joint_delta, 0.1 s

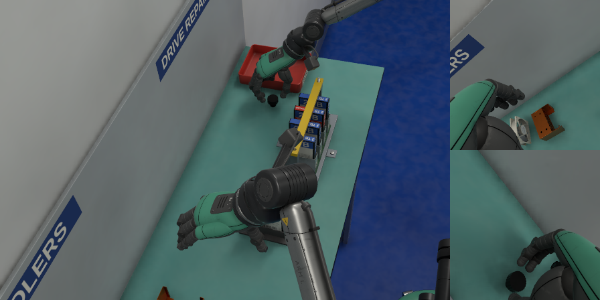R joints -43 132 21 85 137 -22 -19, 609 -347 37, 0 0 -100, 94 34 -1, 36, tips 15 21 124, 24 72 125, 7 72 126, -10 40 66, -21 39 59. L joints 92 53 -51 110 68 -99 46, 523 211 272, 0 0 -100, -100 0 0, 96, tips 15 12 123, 21 -106 124, 4 -106 125, -13 -107 122, -28 -104 102. Torso joints 222. Camera 304 638 1044, 27 -59 -76, -94 -32 -9

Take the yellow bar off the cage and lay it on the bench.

R537500495507495471512501t500499500i500499500m500500500r500500500l501500499
